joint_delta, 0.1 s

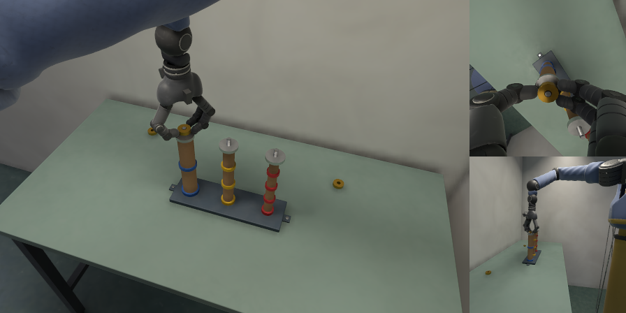R joints 54 118 -83 125 -60 -2 -163, 257 -736 255, 0 0 -100, -16 -99 0, 30, tips 0 -27 159, 15 25 160, -15 25 160. Torso joints 827. Base. Camera -330 -358 859, 51 -49 -71, -68 -74 2

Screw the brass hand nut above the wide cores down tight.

R503499498498498501531497t500498500i500495500m500495500 B500500500
